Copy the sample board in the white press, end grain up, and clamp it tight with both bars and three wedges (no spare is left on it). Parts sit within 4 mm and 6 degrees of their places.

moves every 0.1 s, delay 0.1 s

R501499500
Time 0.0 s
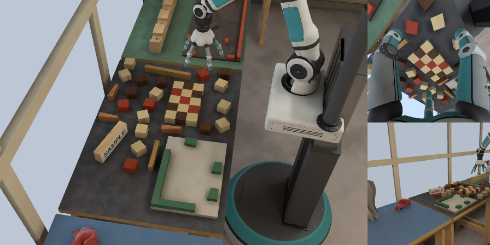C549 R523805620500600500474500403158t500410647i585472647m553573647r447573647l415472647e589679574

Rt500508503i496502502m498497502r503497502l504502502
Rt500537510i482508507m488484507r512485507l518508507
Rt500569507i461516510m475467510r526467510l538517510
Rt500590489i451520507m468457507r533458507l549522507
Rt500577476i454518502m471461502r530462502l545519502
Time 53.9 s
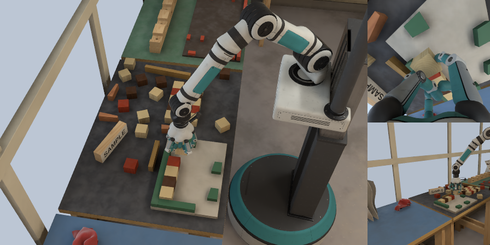C549 R499839515500600500483500401039t500528600i532491651m516522609r484522609l470491650e565703542

R501518500500502500500
R501521499
R500518498
R500514499
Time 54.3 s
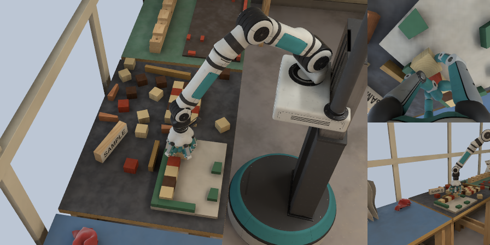C549 R499846515500600500481500402038t500528600i532491651m516522609r484522609l470491650e562707541

R501510499
hold
hold
hold
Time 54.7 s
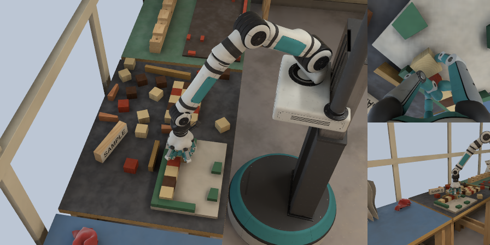C549 R499851514500600500481500402039t500528600i532491651m516522609r484522609l470491650e560710540

hold
Ri505498500l493498500
Ri508497500
Rl493498500
Ri505498499l494498499
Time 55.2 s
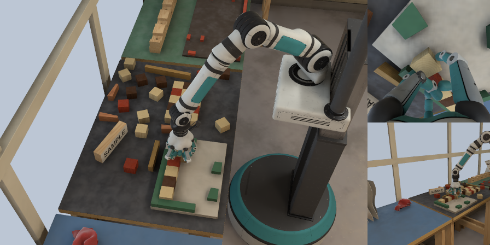C549 R499851514500600500481500402038t500528600i535489651m516522609r484522609l466490650e560710540

R501500501i502499498
Ri502499498l498498498
Ri501499498
Ri500500498l500499498
Ri499500498
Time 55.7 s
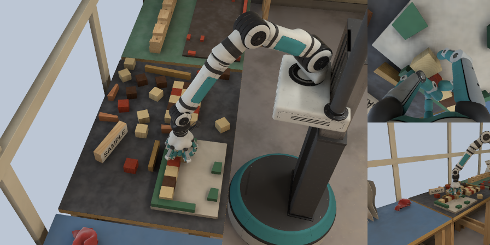C549 R499851514500600500481500402039t500528600i540487648m516522609r484522609l461488648e560710540

hold
hold
R495497501501501506500
R489496501502501511500
R486497501501500508500
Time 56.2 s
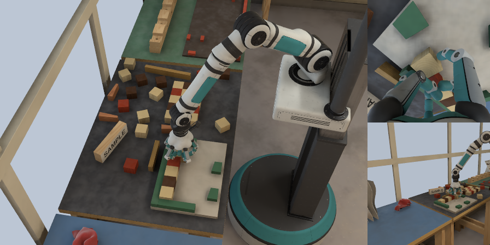C549 R497851515497600501481500402038t500528600i539488647m516522609r484522609l461488647e561710540

R484498502
R489499502500500501500
hold
R501498501
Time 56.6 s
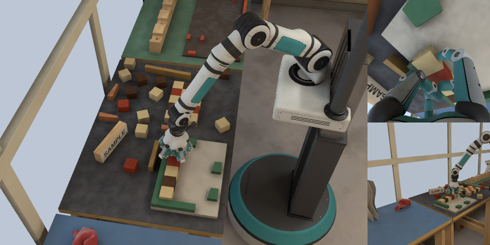C549 R491850515490599502481500402039t500528600i539487647m516522609r484522609l461487647e560711540

Ri499500500
hold
hold
R505487500500500499500
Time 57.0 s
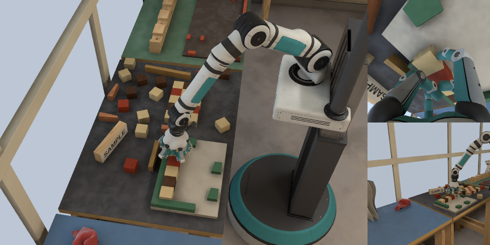C549 R491850515489599502481500402039t500528600i539487647m516522609r484522609l461487647e560711540

R509476502499500497500i498500500
R507475508499499495500i499500500
R501481519499498494500
R494489536499496495500i501500500
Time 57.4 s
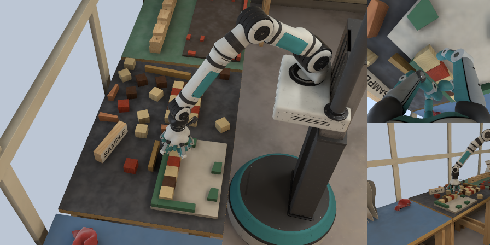C549 R493843516493600501481500402039t500528600i538487647m516522609r484522609l461487647e563706542

R491497552500495497500
R491500561500494499500
R491501562500494500500
R490501562500494500500
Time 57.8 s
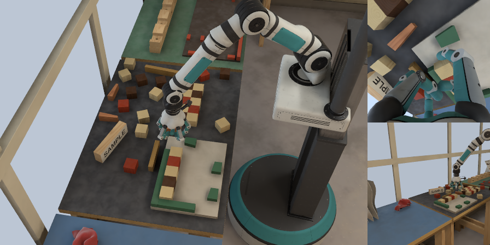C549 R490841533498600500487500401039t500528600i539487647m516522609r484522609l461487647e561704553

R489501562501494500500
R489501562501494500500
R490501562501494500500
R490501562500494500500
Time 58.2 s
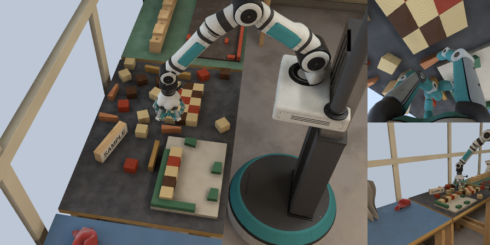C549 R485841564499600500498500400039t500528600i539487647m516522609r484522609l461487647e558706566

R490501562500494500500
R490502562501494500500
R489501562501494500500
R490501562501494500500
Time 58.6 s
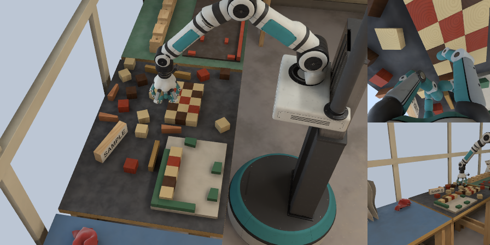C549 R480842591499600499507500400039t500528600i539487647m516522609r484522609l461487647e555710580

R490501562500494500500
R490502561500494500500
R490503558501494500500
R493507543501495500500
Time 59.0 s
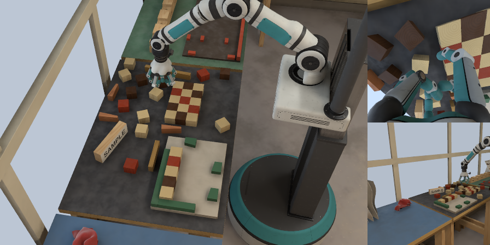C549 R476844618500600499516499401038t500528600i539487647m516522609r484522609l461487647e553719593

R496509527
R499506512
hold
hold
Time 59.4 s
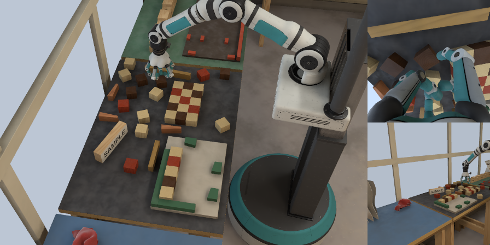C549 R473847632500600499521499402039t500528600i539487647m516522609r484522609l461487647e552727600

hold
hold
R501509500
R502518499
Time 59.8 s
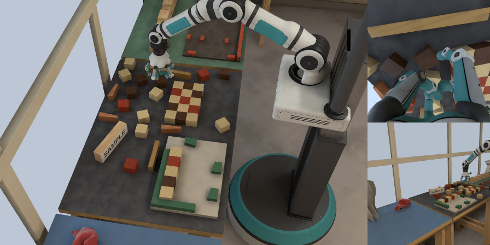C549 R473847632500600500521500402039t500528600i539487647m516522609r484522609l461487647e552727600

R502521499
R501516499
R501509500
R501502500
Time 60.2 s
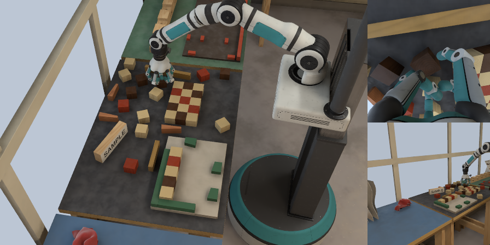C549 R474855631500600500521500402039t500528600i539487647m516522609r484522609l461487647e550732600

hold
hold
Ri493502500l507502500
Ri495502502l505502502
Ri495502501l505502501
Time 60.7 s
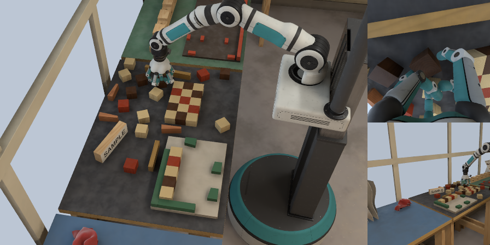C549 R474856631500600500521500402039t500528600i539487647m516522609r484522609l461488647e550733600

Ri495502501l506502501
Ri494502501l506502501
Ri494502500l507502500
Ri493502500l507502500
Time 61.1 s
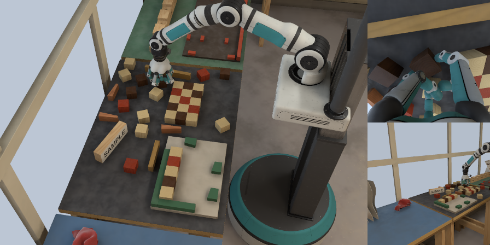C549 R474856631500600500521500402038t500528600i532490649m516522609r484522609l468490649e550733600

Ri492502499l508502499
Ri492501499l509501499
Ri492501498
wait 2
R501486500
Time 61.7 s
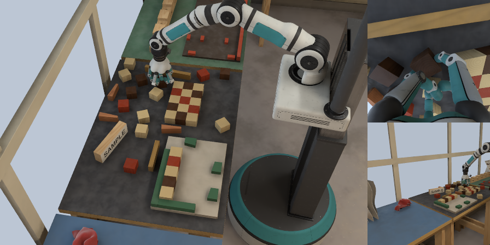C549 R474856632500600500521500402039t500528600i531491650m516522609r484522609l469491651e550733600

R501472499
R501465497
R504469490
R507477472500501500500
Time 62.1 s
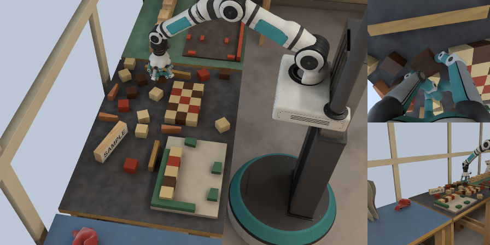C549 R474845630500600500521500402039t500528600i531491650m516522609r484522609l469491651e552726599

R510487454500503500500
R512493443500504500500
R513496439500504500500
R513497439499504500500
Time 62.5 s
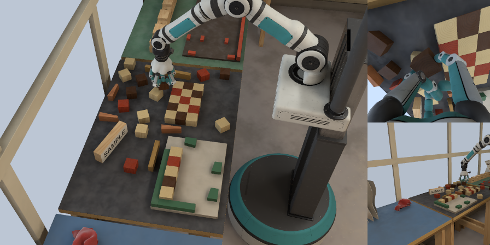C549 R478840610499600500516501401039t500528600i531491650m516522609r484522609l469491651e555715590

R513498439499504500500
R513497439500505499500
R514497439500505499500
R513497439499504500500
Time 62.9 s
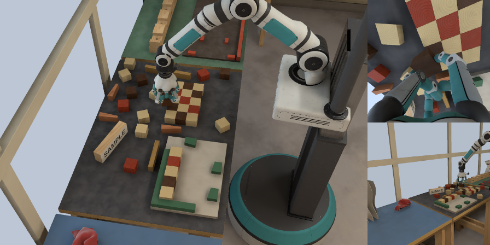C549 R482839586500600501510501401039t500528600i531491650m516522609r484522609l469491651e557707576

R513497440499504500500
R514498440499504500500
R513497440499504500500
R513497439499504500500
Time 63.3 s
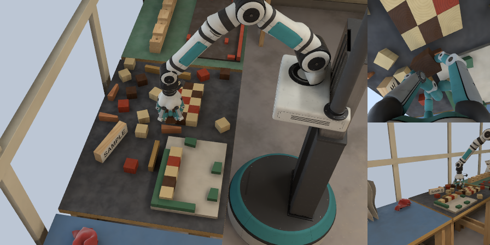C549 R488838555500600500503500400039t500528600i531491650m516522609r484522609l469491651e560704563

R513497439500504500500
R514497439500504500500
R513497440499504500500
R513497440499504500500
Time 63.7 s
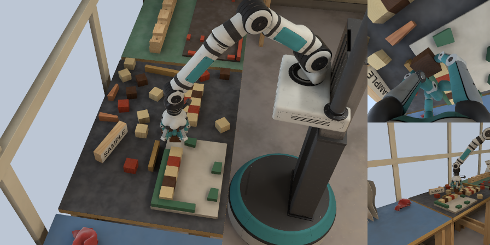C549 R493838527500600501497501400039t500528600i531491650m516522609r484522609l469491651e563703550

R513497440499504500500
R513497439499504500500
R513497439499504500500
R513497439499504500500
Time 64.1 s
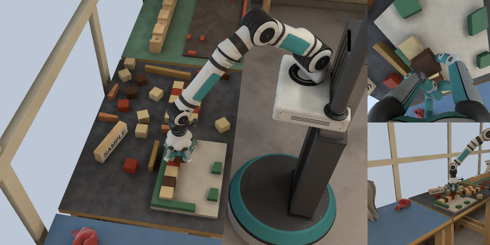C549 R498837500500600500490500400039t500528600i531491650m516522609r484522609l469491651e565705537

R514497440500504500500
R513497441500504500500
R512499444499504500500
R510505459499503500500
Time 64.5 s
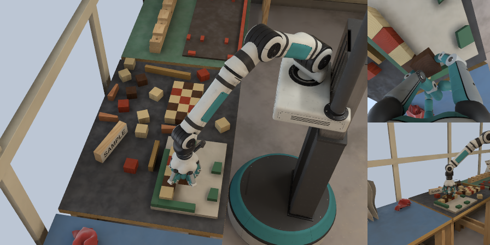C549 R503836473500600501484501401039t500528600i531491650m516522609r484522609l469491651e568711524

R507509476
R503507490499501500500
R501501498
hold
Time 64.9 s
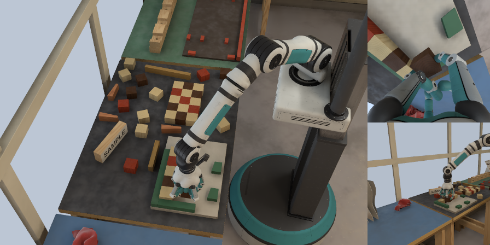C549 R505840464500600500481500402039t500528600i531491650m516522609r484522609l469491651e569717518

hold
R501508500500499500500
R500517500
R500520499
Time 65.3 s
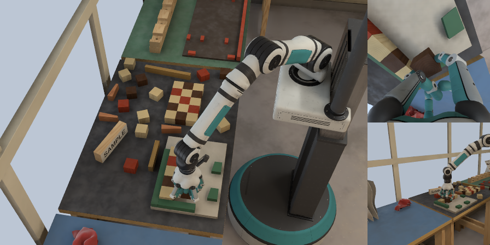C549 R505842464500600500482500402039t500528600i531491650m516522609r484522609l469491651e568718517

R501517498
R502514499
R501510499
R500504499
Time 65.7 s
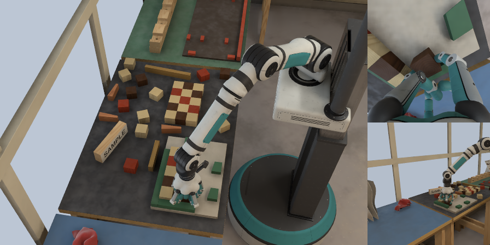C549 R505850463500600500482500402039t500528600i531491650m516522609r484522609l469491651e566724515

hold
hold
hold
R502499501500499500500
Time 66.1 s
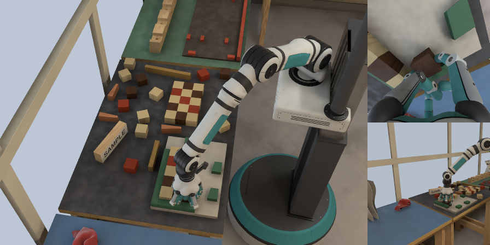C549 R504851462500600500482500402039t500528600i531491650m516522609r484522609l469491651e566725515

Ri507498500l493498500
R501498501i508497500l492497500
hold
Ri504498499l495498499
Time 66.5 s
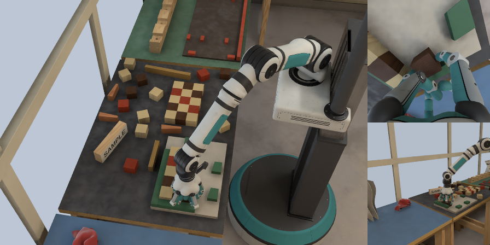C549 R505851462500600500483500401039t500528600i535489650m516522609r484522609l466490651e566725515

Ri502499498
Rl497499498
Ri500500498l498499498
Rl499499498
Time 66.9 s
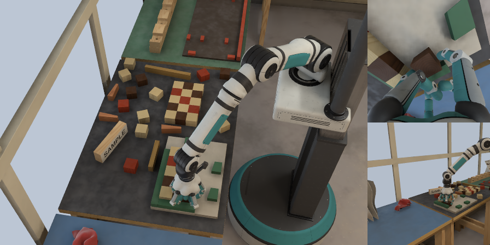C549 R504851462500600500483500401039t500528600i539488649m516522609r484522609l461488650e566725515

Rl501500498
hold
hold
R502496501502500512500i500499499
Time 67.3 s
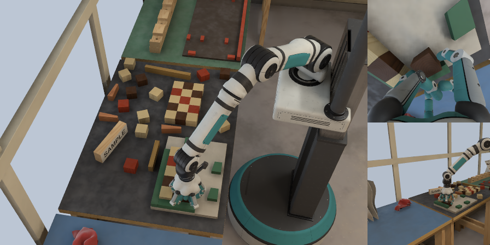C549 R504851462500600500483500401039t500528600i538488647m516522609r484522609l461487647e566725515

R502493501503500522500
R497492499502500519500
R486496501501500510500
R480499503
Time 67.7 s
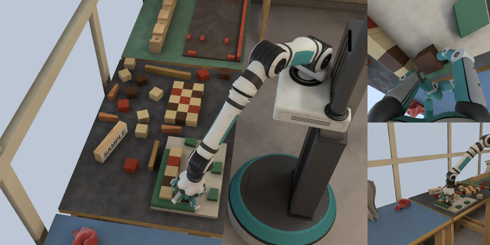C549 R502849462477597504483500401039t500528600i539487646m516522609r484522609l461488647e571719513

R481499504
R488498503i500501500
R497498501
hold
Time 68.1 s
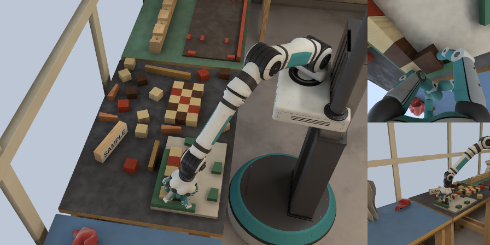C549 R495849464476597504483500401039t500528600i539487646m516522609r484522609l461488647e569722514

hold
R505487500499500497500
R509476502499500493500
R510476510498502489500
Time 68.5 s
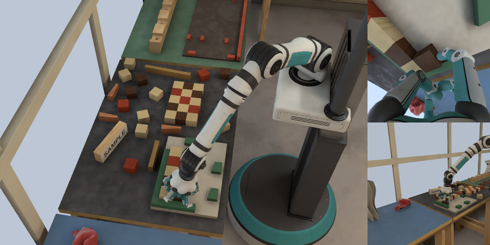C549 R497845463479598503483500401039t500528600i539488646m516522609r484522609l461488647e569721515

R511484520497505486500
R516492536497509489500
R523498550498513495500
R527500557499515498500i500499500
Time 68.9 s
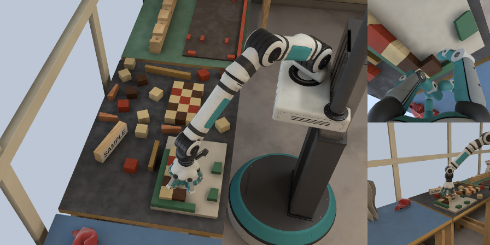C549 R502840472494600501476499403039t500528600i539488646m516522609r484522609l461488647e569713521

R528501559500515499500
R528502559500515499500
R528502559500515499500
R528502559500515498500
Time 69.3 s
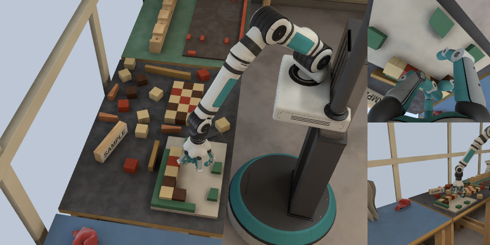C549 R515841500496600500452498413038t500528600i539487646m516522609r484522609l461488647e572700533

R528502559500515498500
R528502559500515499500
R528502559500515499500
R528502558500514499500
